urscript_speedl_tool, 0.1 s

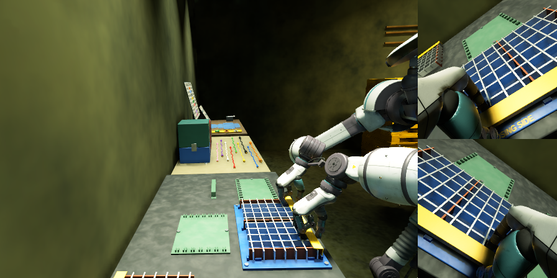R 328 512 1056, 14 99 0, -99 14 1, 12, tips 22 34 153, 24 77 154, 9 56 79. L 321 511 820, 13 99 -1, 99 -13 -2, 13, tips 21 -34 153, 23 -79 154, 9 -56 79. Base. Camera 558, -1 20 98, 100 4 0

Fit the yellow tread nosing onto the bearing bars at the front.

speedl(in_tool([0.000, -0.005, -0.015, 0.00, 0.00, 0.00]), a=5) # right
rq_move(196) # right
set_thumb([-0.001, -0.019, -0.001]) # right
set_index([-0.011, 0.060, -0.013]) # right
set_middle([0.000, 0.010, 0.043]) # right
speedl(in_tool([0.000, 0.003, -0.019, 0.00, 0.00, 0.00]), a=5) # left
rq_move(197) # left
set_thumb([-0.001, 0.029, -0.003]) # left
set_index([-0.011, -0.061, -0.004]) # left
set_middle([0.000, 0.020, 0.043]) # left
set_base([0.000, 0.000, 0.00])
